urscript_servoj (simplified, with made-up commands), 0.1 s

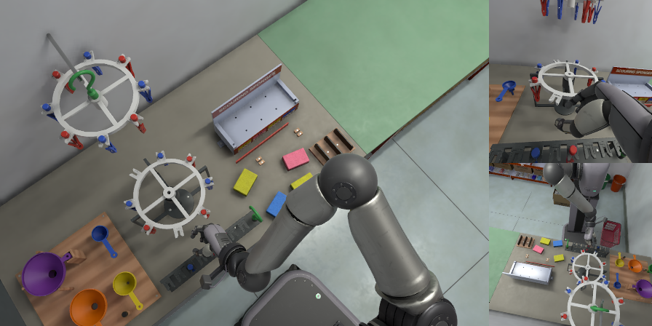R joints 120 15 43 127 34 64 4, 469 41 167, 36 53 -77, 83 -56 0, 12, tips 13 22 104, 13 57 105, 5 37 62, -8 34 55. Torso joints 763. Base. Camera 331 9 1092, 21 -20 -96, -70 -72 0
servoj([2.0968, 0.2597, 0.7578, 2.2190, 0.5904, 1.1236, 0.0750])
rq_move(215)
set_thumb([0.013, 0.022, 0.104])
set_index([0.013, 0.057, 0.105])
set_middle([0.005, 0.037, 0.062])
set_ring([-0.008, 0.034, 0.055])
set_torso([0.763])
set_base([0.000, 0.000, 0.0000])

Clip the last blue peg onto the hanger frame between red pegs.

servoj([1.9417, 0.0542, 0.8360, 2.1255, 0.6975, 1.3411, 0.2111])
set_index([0.013, 0.056, 0.105])
